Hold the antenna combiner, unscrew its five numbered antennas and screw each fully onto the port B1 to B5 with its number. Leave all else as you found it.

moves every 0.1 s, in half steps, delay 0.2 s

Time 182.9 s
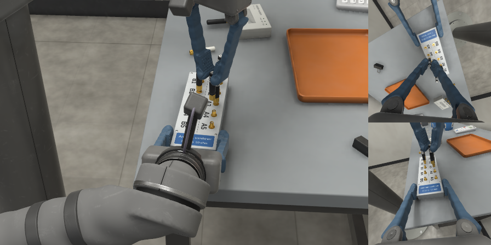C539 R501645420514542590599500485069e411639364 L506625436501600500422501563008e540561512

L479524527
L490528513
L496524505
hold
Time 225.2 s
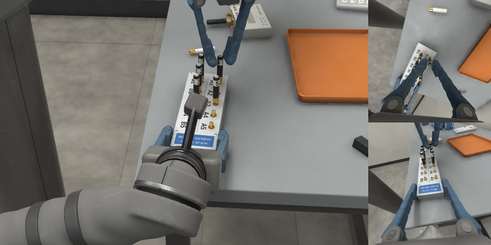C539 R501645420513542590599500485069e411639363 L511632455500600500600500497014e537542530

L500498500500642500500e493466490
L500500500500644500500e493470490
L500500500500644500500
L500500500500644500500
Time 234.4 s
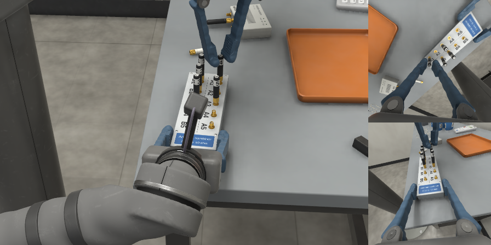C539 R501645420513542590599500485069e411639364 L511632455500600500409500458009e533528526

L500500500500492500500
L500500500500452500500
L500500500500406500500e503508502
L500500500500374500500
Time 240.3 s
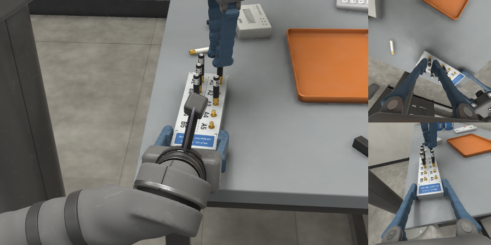C539 R501645420513542590599500485069e411639364 L512632455500600500504500400014e535532527

L500500500500642500500
L500500500500634500500
L500498500500596500500
hold
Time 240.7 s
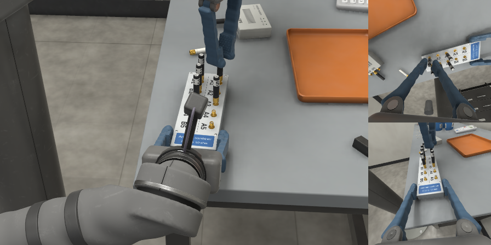C539 R501645420513542590599500485069e411639364 L511632455500600500427500432014e534529526

L500500500
hold
hold
L500500500500500500487
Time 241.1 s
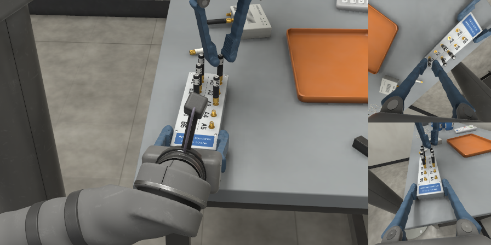C539 R501645420513542590599500485069e411639364 L512632455500600500409500458014e533528526

hold
hold
hold
L500500500500492500500
L500500500500452500500
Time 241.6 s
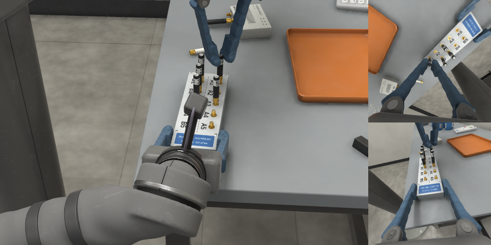C539 R501645420513542590599500485069e411639364 L512632455500600500409500458008e533528526

L500500500500406500500e503508502
L500500500500374500500
L500500500500362500500
L500500500500358500500
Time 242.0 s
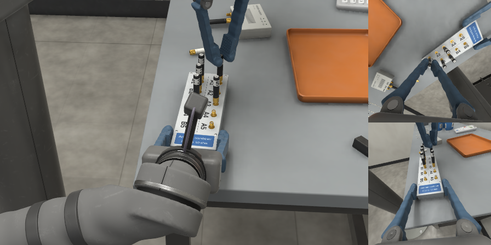C539 R501645420513542590599500485069e411639363 L512632455500600500436500423008e534529526

L500500500500358500500
L500500500500358500500
L500500500500358500500
L500500500500358500500e506522509
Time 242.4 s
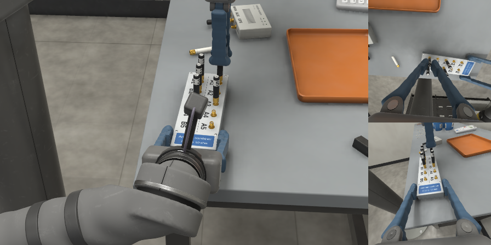C539 R501645420513542590599500485069e411639363 L512632455500600500505500400008e535534528

L500500500500358500500
L500500500500358500500
L500500500500358500500
L500500500500358500500
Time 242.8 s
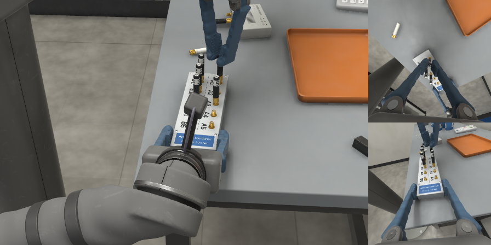C539 R501645420513542590599500485069e411639363 L512632455500600501579500438008e536538529

L500500500500358500500
L500500500500358500500
L500500500498358499500e504528508
L501500498498356499500e504526508
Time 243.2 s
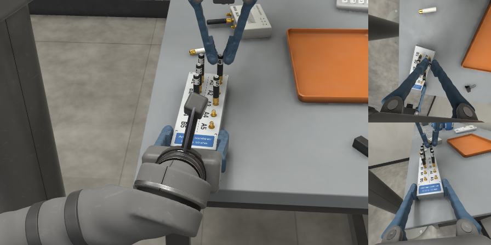C539 R501645420513542590599500485069e411639364 L511632455500600501598500519008e537544531

L501500498500358500500
L500500500500358500500
L500500500500358500500
L500500500500358500500
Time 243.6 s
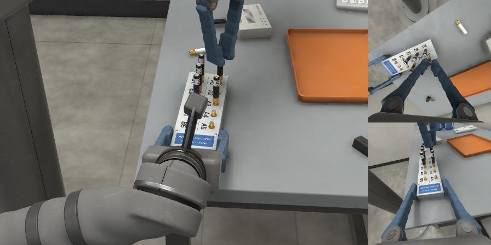C539 R501645420513542590599500485069e411639364 L512632455500600500549500587008e538549532

L500500500500358500500
L500500500500358500500e502532504
L500500500500364500500
L500500500500404500500
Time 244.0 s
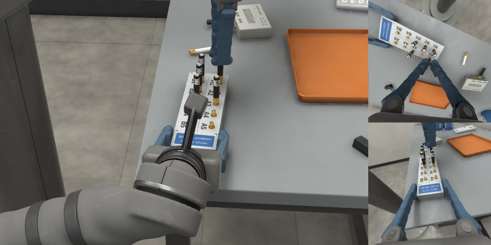C539 R501645420513542590599500485069e411639364 L512632455500600500467500594008e538555533

hold
hold
hold
hold
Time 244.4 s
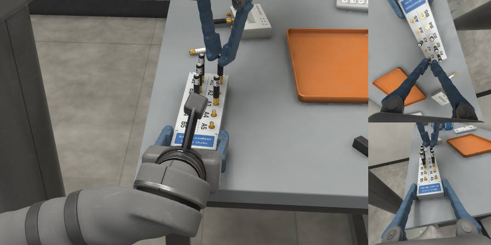C539 R501645420514542590599500485069e411639364 L512632455500600500424500565008e538558534

L500500500500500500510
L500500500500500500505
hold
hold
L500500500500508500500
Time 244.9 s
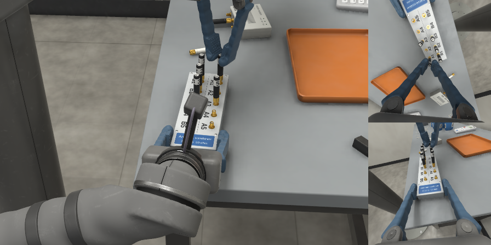C539 R501645420514542590599500485069e411639364 L512632455500600500424500564018e538558534

L500500500500548500500
L500500500500594500500
L500500500500626500500
L499500502500638500500
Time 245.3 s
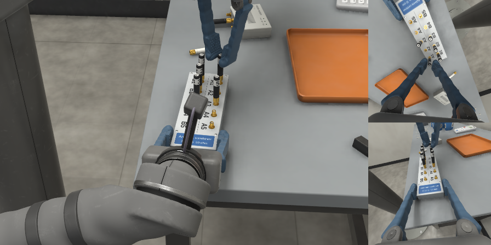C539 R501645420514542590599500485069e411639364 L512632455500600500441500581014e538556533

L500500500500640500500
L500498500500642500500e496460495
L500500500500642500500e496460492
L500500500500642500500e495460494
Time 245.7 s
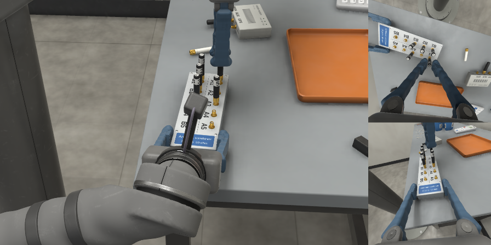C539 R501645420514542590599500485069e411639364 L512632455500600500521500598014e538551533

L500500500502642501500
L500500500500642500500
L500498500500642500500
L499500502499642502500
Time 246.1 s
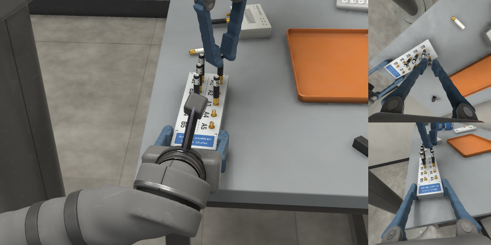C539 R501645420514542590599500485069e411639364 L512632455500600500592500539014e537544531

L500500500500642500500
L500500500500642500500
L500500500500642500500
L500500500502642501500
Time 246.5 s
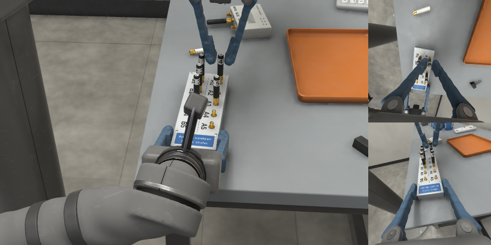C539 R501645420514542590599500485069e411639364 L512632455500600500594500465014e536539530

L500500500502642501500e491468488
L500500500500642500500e491468488
L500498500500642500500
L500498500500642500500
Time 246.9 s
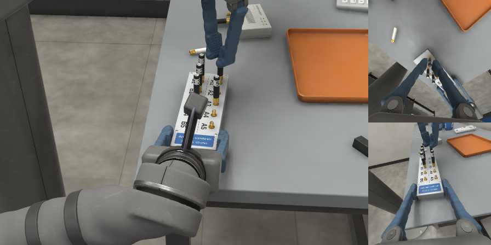C539 R501645420514542590599500485069e411639364 L512632455500600500535500406014e535534528

L500500500500642500500
L500500500500642500500
L500500500500642500500
L500500500500636500500
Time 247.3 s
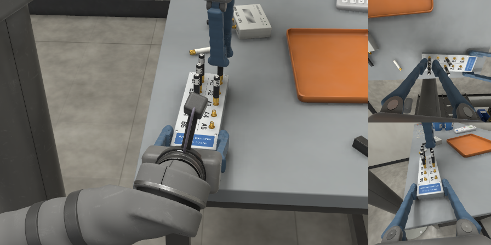C539 R501645420514542590599500485069e411639364 L512632455500600500452500412014e534530527

L500500500502596501500
hold
hold
L500500500500502500500
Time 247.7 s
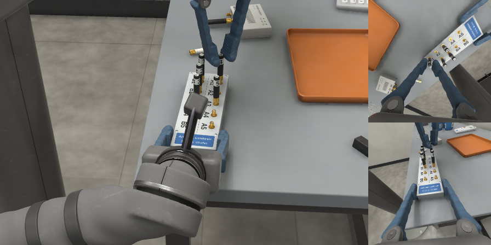C539 R501645420514542590599500485069e411639364 L512632455500600500410500457014e533528526

hold
L500500500500500500487
hold
hold
hold
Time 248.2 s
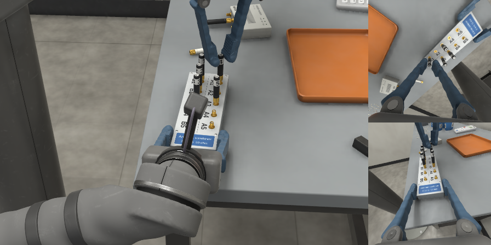C539 R501645420514542590599500485069e411639364 L512632455500600500409500458012e533528526

L500498500500492500500
L500498500500452500500
L500498500500406500500
L500498500500374500500e504514508
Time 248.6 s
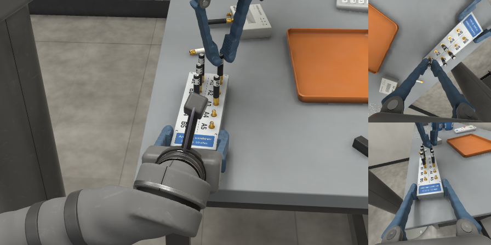C539 R501645420513542590599500485069e411639364 L512632455500600500417500445008e533528526

L500498500500362500500
L500498500500358500500
L500498500501358498500
L500500500500358500500
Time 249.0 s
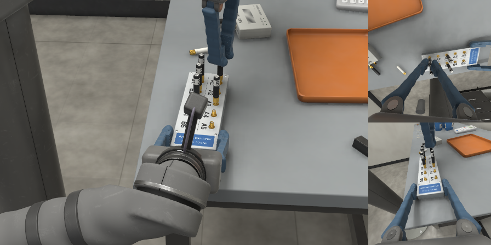C539 R501645420513542590599500485069e411639364 L511632455500600500484500401008e534531527

L500498500500358500500
L500500500500358500500
L500498500500358500500e505522506
L500498500500358500500
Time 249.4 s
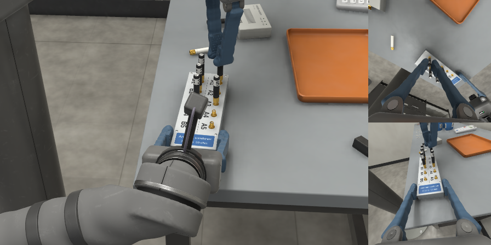C539 R501645420513542590599500485069e411639364 L512632455500600500555500417008e536536529

L500498500500358500500
L500500500500358500500
L500500500500358500500
L500498500500358500500
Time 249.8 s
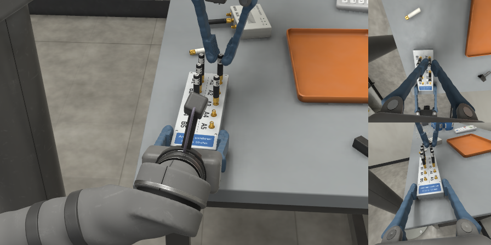C539 R501645420513542590599500485069e411639364 L512632455500600500599500487008e537540530

L500498500500358500500
L500498500500358500500e504526505
L500500500500358500500e504526505
L500498500500358500500
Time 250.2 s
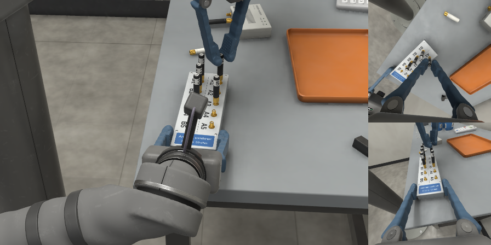C539 R501645420513542590599500485069e411639364 L512632455500600500567500574008e538546532

L500498500500358500500
L500498500500356500500
L500500500500356500500
L500500500500358500500
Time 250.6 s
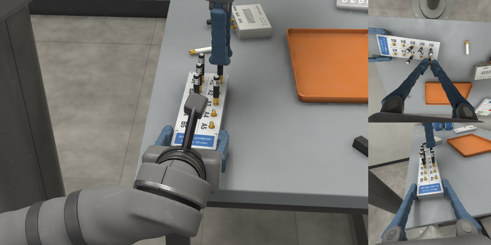C539 R501645420513542590599500485069e411639364 L512632455500600500498500600008e538552533

L500498500500366500500e502530504
L499498502502406501500
L498496499500450500500
L498494499
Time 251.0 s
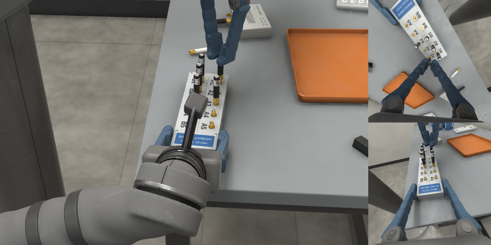C539 R501645420513542590599500485069e411639364 L512632455500600500428500569008e538557534

L498494499500498500500
L500494500
hold
hold
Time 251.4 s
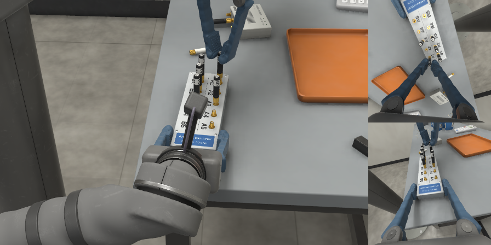C539 R501645420513542590599500485069e411639364 L511631455500600500423500564008e538557534

hold
L500488500
L500474500
L500450500
L498434499
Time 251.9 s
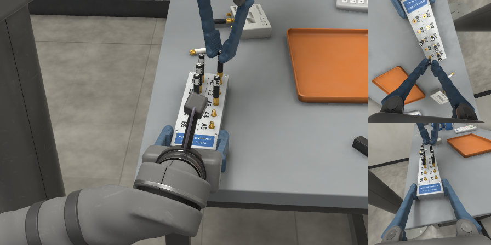C539 R501645420513542590599500485069e411639364 L512629455500600500424500565008e538556534

L496432492
L489442482
L479462461
L470480444
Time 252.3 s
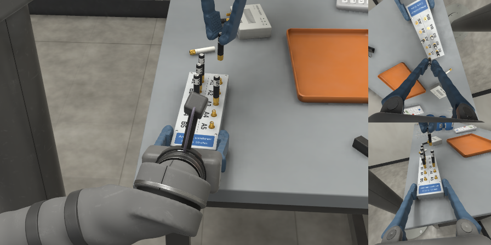C539 R501645420513542590599500485069e411639364 L511618454500600500424500565008e538550533

L462494428
L457500422
L460508427
L468516440
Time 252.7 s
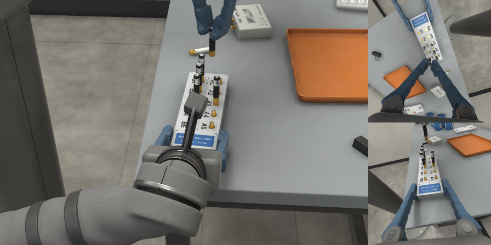C539 R501645420513542590599500485069e411639364 L505615443500600501424499565008e539549518

L479536461
L489554479
L494564491
L498562496
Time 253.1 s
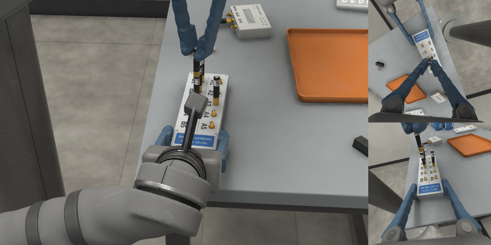C539 R501645420513542590599500485069e411639364 L501619435500600501424499565008e539552508

L500546500
L499532502
hold
L500506500
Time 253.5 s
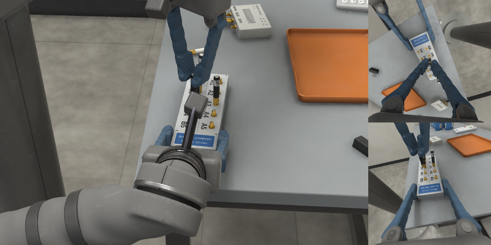C539 R501645420513542590599500485069e411639364 L500629434500600501424500565008e539558508

hold
hold
L500504500
L500506500e500498500
L500508500e500498500
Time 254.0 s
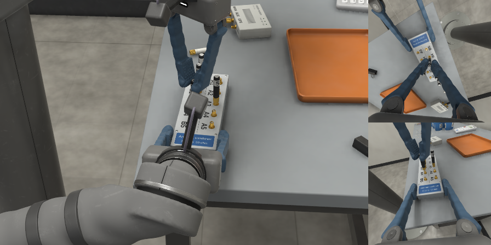C539 R501645420513542590599500485069e411639364 L500630434500600500424500565008e539558508

L500508500
hold
L500506500
hold
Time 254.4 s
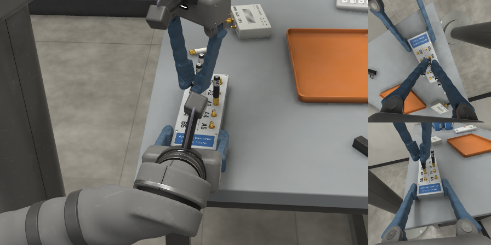C539 R501645420513542590599500485069e411639364 L500632434500600500424500565008e539558507

hold
L500502500
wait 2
L500502500500548500500
L500502500500594500500
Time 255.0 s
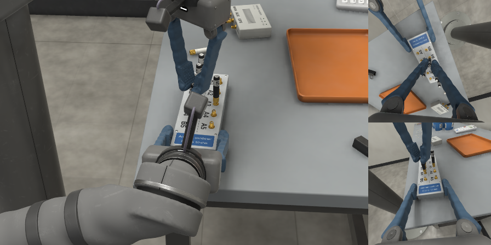C539 R501645420513542590599500485069e411639364 L500632434500600500424500565008e539559507

L500502500500630500500
L500502500500640500500
L500502500500642500500
L500502500500642500500
